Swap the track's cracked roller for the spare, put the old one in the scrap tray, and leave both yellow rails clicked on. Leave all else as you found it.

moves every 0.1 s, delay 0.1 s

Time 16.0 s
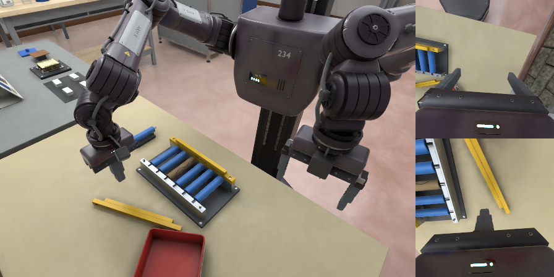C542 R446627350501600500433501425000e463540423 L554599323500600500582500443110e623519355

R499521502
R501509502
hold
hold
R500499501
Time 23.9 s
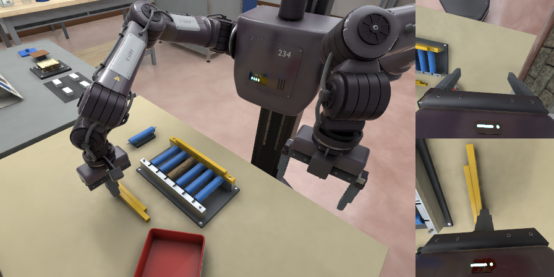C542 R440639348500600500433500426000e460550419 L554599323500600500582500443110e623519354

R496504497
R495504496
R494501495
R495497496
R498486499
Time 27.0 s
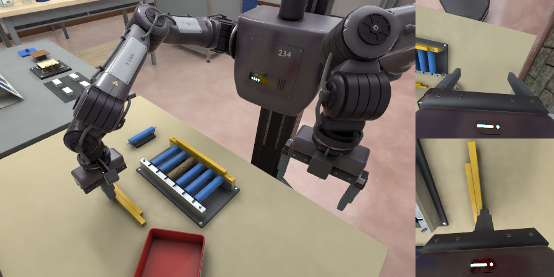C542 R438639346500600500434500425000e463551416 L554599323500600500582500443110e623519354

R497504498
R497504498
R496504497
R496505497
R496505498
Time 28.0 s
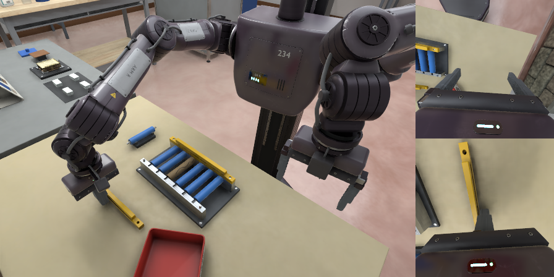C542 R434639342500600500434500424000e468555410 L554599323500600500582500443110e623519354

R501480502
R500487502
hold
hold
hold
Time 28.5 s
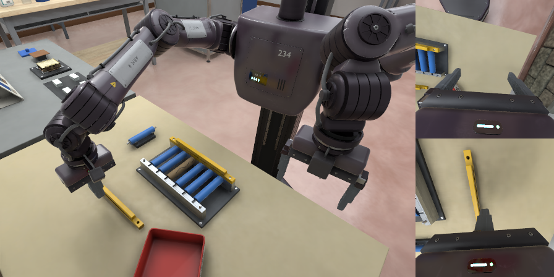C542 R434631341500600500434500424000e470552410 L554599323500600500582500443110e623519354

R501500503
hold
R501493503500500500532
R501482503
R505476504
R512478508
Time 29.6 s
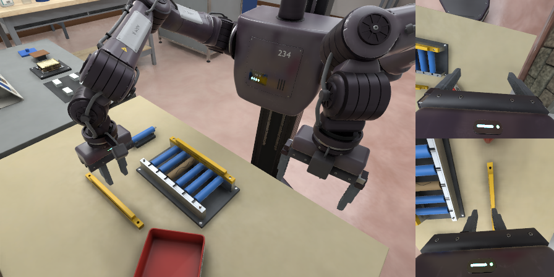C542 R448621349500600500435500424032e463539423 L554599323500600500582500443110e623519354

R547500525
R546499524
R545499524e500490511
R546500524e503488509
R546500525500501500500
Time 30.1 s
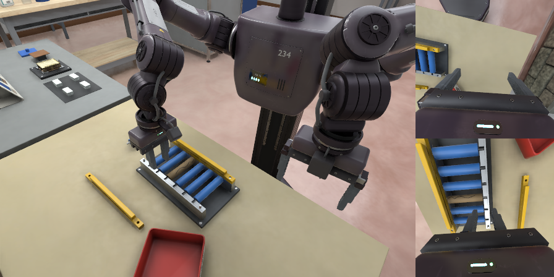C542 R473621362500600500434500425032e458533434 L554599323500600500582500443110e623519354

R543500524
R539500522
R530505517
R519512510
R509515505
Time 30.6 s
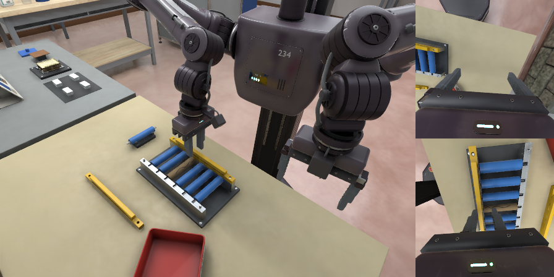C542 R495622373499600499433499426032e458532436 L554599323500600500582500443110e623519354

R504513503
R501508502
R500503502
hold
R500500501500500500468
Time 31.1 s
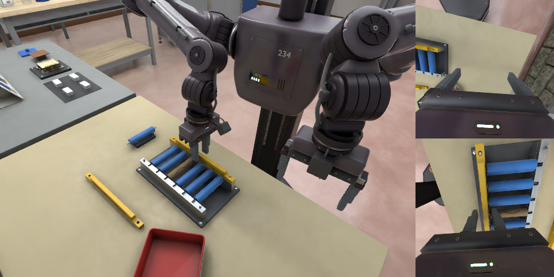C542 R497627374500600500433500426032e458534434 L554599323500600500582500443110e623519354

hold
hold
hold
hold
hold
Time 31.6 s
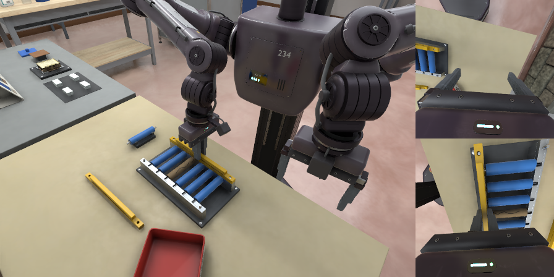C542 R497628374500600500433500426011e458534433 L554599323500600500582500443110e623519354

hold
hold
R501491502
R500484502
R495485498
R487491491
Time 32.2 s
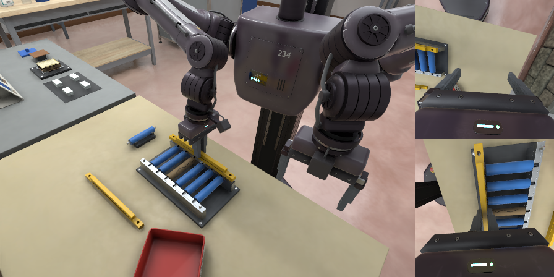C542 R497624374500600500433500426011e458533435 L554599323500600500582500443110e623519354

R476496482
R467498475e505500492
R463499473e507501489
R462499472e507503486
R462499472e509505483
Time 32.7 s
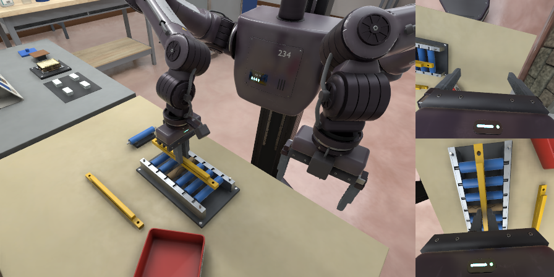C542 R483622363500600500433500426011e460533432 L554599323500600500582500443110e623519354

R463500473e511506481
R469504478
R477510483
R487521491
R495530497
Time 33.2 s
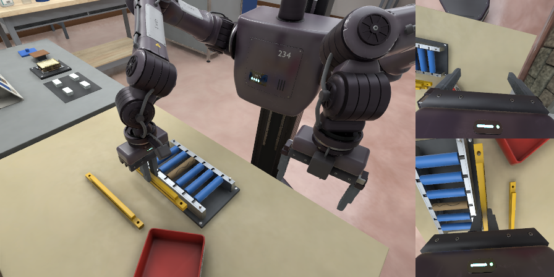C542 R465624349500600500433500426011e464536424 L554599323500600500582500443110e623519355

R499530500
R500524501
R500515502
R500508502500500500521
hold
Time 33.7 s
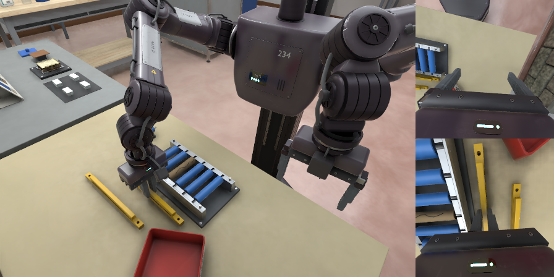C542 R464638348500600500433500426011e463543420 L554599323500600500582500443110e623519355

hold
hold
hold
hold
hold
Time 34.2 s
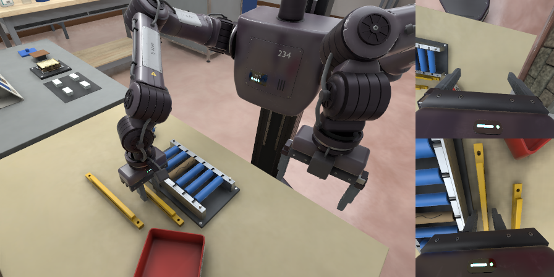C542 R464639348500600500433500426032e463544420 L554599323500600500582500443110e623519355

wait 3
R499499501
hold
R500500501
hold
hold
R500487501
R500473501499501500494
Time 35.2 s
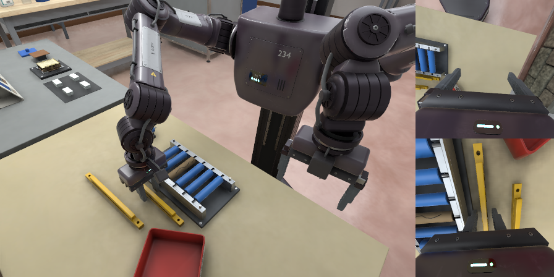C542 R463639348500600500433500426032e463544420 L554599323500600500582500443110e623519355

R500466501498508501500
R501466502498515501500
R503475504498517501500
R505487506498517502500
R507496508497517502500
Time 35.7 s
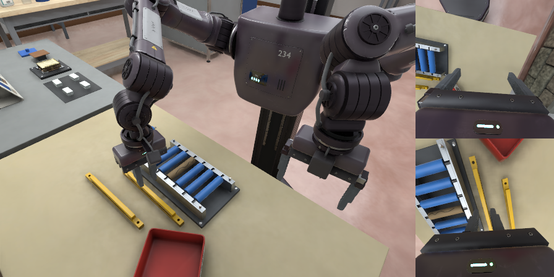C542 R464624349498600497421497439026e463537424 L554599323500600500582500443110e623519355

R509499509497518501500
R509499510496519501500
R509499510496518501500
R509499509496518501500
R510500509496518501500e497500504
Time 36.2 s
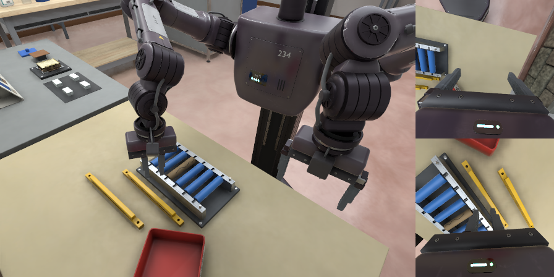C542 R468623353494599492405492470026e458538430 L554599323500600500582500443110e623519355

R510500509496518500500e500493505
R509499509496519500500e501493505
R509499510496519500500e499498504
R509500510496518500500
R509499509495518500500
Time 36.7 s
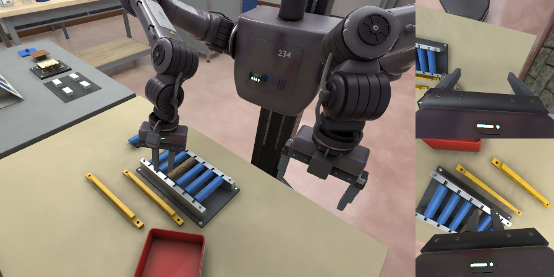C542 R474623357489599488401490506026e457536434 L554599323500600500582500443110e623519354

R509499509495518499500
R509499509495518499500e501494504
R510499509495518499500e504491503
R510499510495518499500e501496503
R509500510494517499500
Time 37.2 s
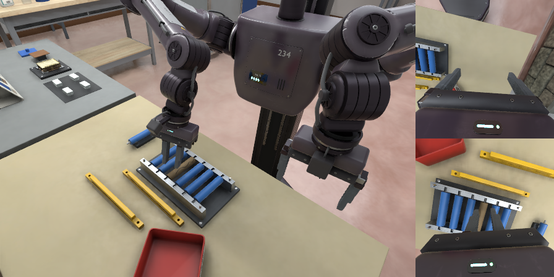C542 R479622362485597483409493540026e456534437 L554599323500600500582500443110e623519354

R508499508494517499500
R508500508495515499500e502497500
R506505506497511499500e505495498
R504508504498506499500e504497497
R502507502499503500500
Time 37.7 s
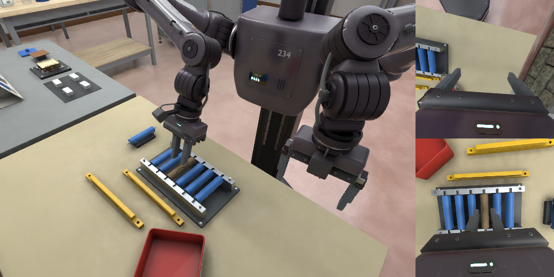C542 R483624366481596479424499565026e457533438 L554599323500600500582500443110e623519354

R500504502
hold
hold
hold
R500506501
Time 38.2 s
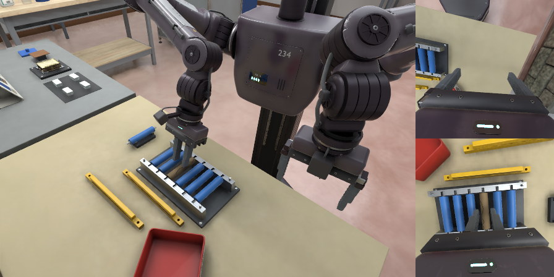C542 R483626366480596479426500567026e457533437 L554599323500600500582500443110e623519354

R500514501
R499517501
R499516501
R500511502
R500506502
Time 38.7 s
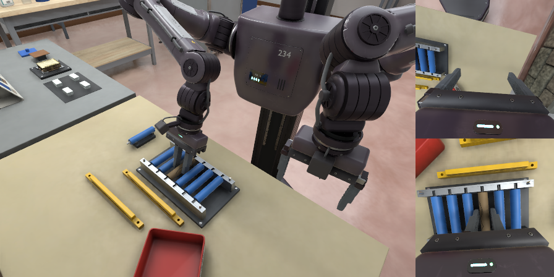C542 R483633366480596479426500567026e456536435 L554599323500600500582500443110e623519354

hold
hold
R500500501500500499474
hold
R500499501500500500500
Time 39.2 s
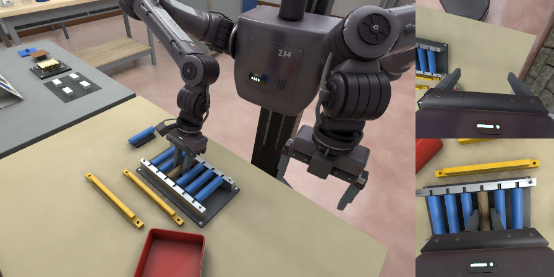C542 R483635366481596479426500567026e456537434 L554599323500600500582500443110e623519354

hold
hold
hold
hold
hold
R500492502
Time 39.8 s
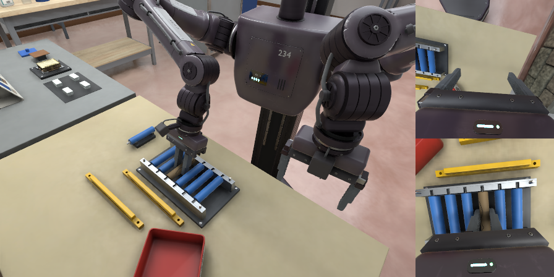C542 R483634366481596479426500567021e456537434 L554599323500600500582500443110e623519354

R500483501
R500476500499500500500
R500473496499500499500e503489508
R500478487499500498500e506491500
R501485476498500498500
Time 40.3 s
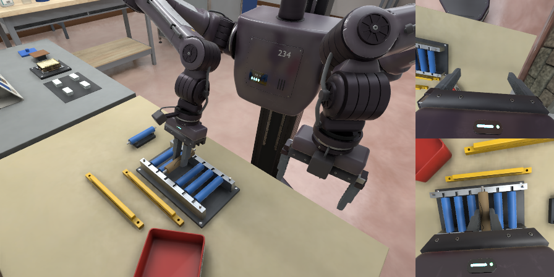C542 R483624364482596477426502567021e456533438 L554599324500600500582500443110e623519354

R501493463497500498500
R501498454497501497500
R500499451497501497500
R501499451497500498500
R501499451497500498500
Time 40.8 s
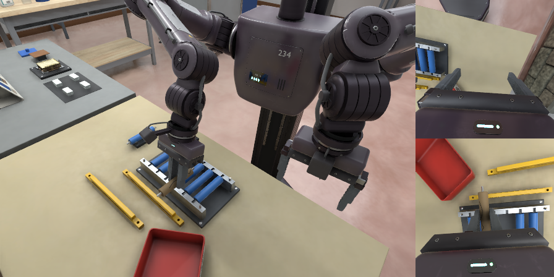C542 R483621341487596474427508568021e463535427 L554599323500600500582500443110e623519354

R501498451496500497500
R500499450496501497500
R500499451497501497500e532516468
R500500453497500498500e536518469
R500501457496500498500
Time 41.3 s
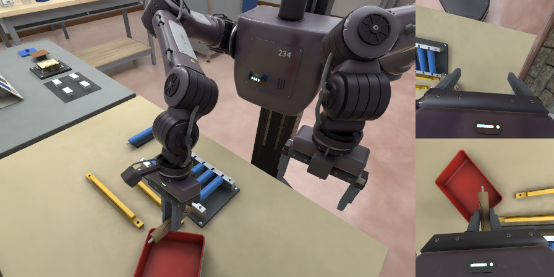C542 R484621313492595470428515568021e476542410 L554599323500600500582500443110e623519354

R500506471
R500508485
R499506495499500500500
hold
hold
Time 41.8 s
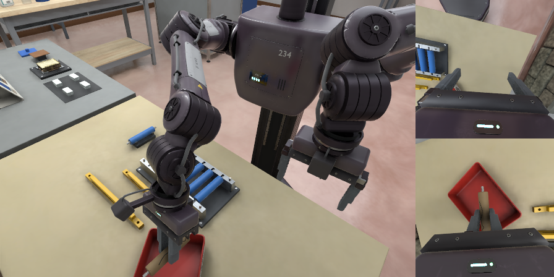C542 R484625301494594467428519567021e488550401 L554599323500600500582500443110e623518354

hold
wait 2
R500499503
hold
R500499503
hold
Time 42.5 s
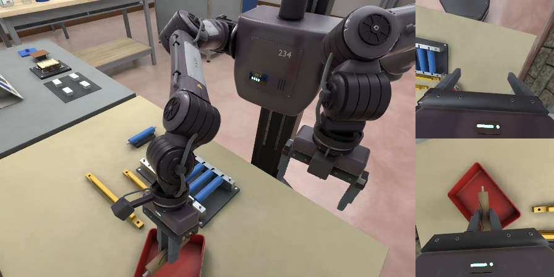C542 R484625301493594467428519567021e488550401 L554599323500600500582500443110e623519354

hold
R500513502500501500500
R500526502
R500531502
R499527503
R500518503499499500500
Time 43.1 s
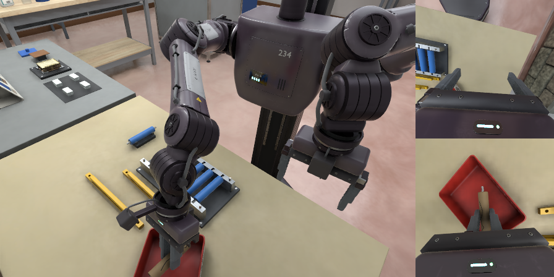C542 R484634301493594467429518568021e487555400 L554599323500600500582500443110e623519354

R500508503499499500514
R500502502500500500511
hold
R500499502
hold
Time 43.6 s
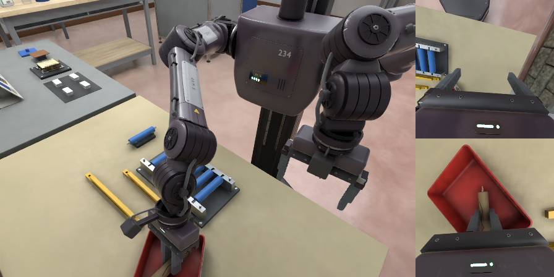C542 R484640301493594467428518567021e487558399 L554599323500600500582500443110e623519354

hold
hold
hold
R500487502500502499511
R499473503500503499500
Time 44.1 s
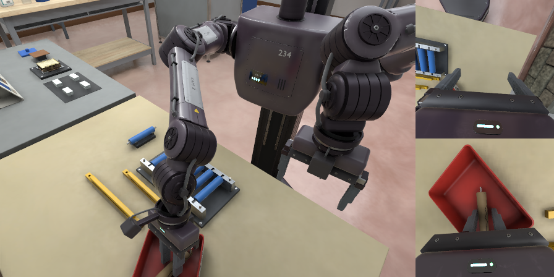C542 R484639301493594467428518567032e486558399 L554599323500600500582500443110e623519354

R498463505
R498461510
R493469521501500500500
R488483533503500500500
R484493543504499499500
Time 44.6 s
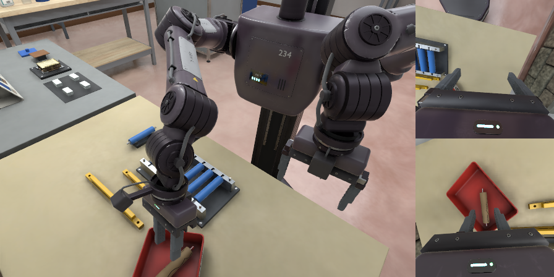C542 R483623306493594468430519569043e483547404 L554599323500600500582500443110e623519354

R482498550505499499500e467484530
R481500553505499499500
R482500553505499499500
R482500553506499499500
R482500553506499499500
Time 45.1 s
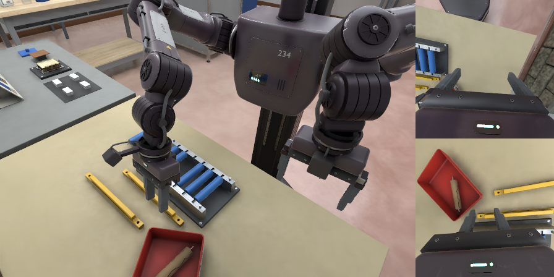C542 R473621331495597475429514569043e464539422 L554599323500600500582500443110e623519354

R481500553505499499500
R481500552505499499500
R481501552506499499500e485496535
R482501553506499499500
R482500552505498499500
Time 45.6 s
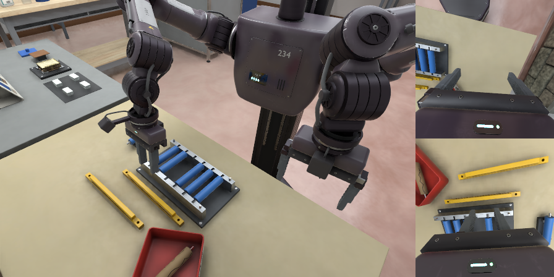C542 R462621360496599484428508569043e452536443 L554599323500600500582500443110e623519354

R482500552505499499500
R482500552505499499500
R481500552505499499500
R481500552506499499500e496505536
R483501550506499499500
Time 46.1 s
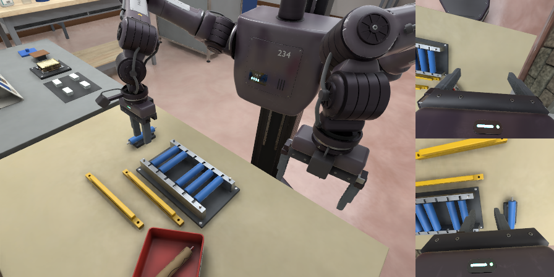C542 R452621388499600493427504568043e445539466 L554599324500600500582500443110e623519354

R486505541504499499500
R490511530503499500500
R494517517503500500500
R498519507
R500512502
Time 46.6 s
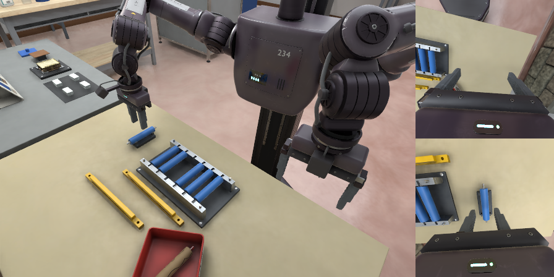C542 R445626407500600500425501567043e444545480 L554599324500600500582500443110e623519354

hold
hold
hold
hold
R501499499
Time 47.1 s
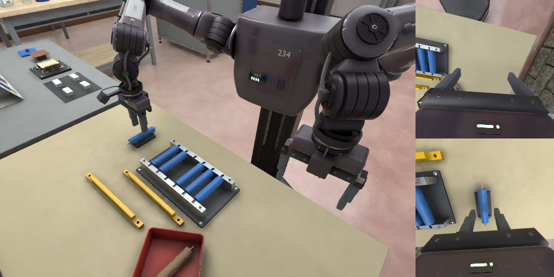C542 R445629408500600500426500567043e443546480 L554599324500600500582500443110e623519354

hold
R502499499
hold
hold
hold
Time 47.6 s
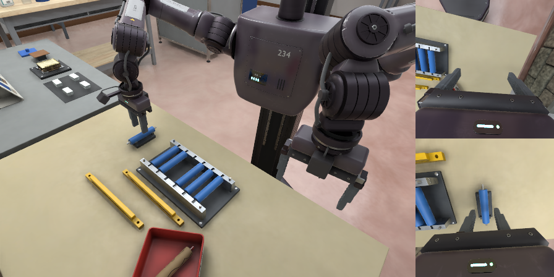C542 R446629407500600500426500567043e443546479 L554599324500600500582500443110e623519354

R501512500
R501523500
R501521500e498503494
R501513500
R501505500
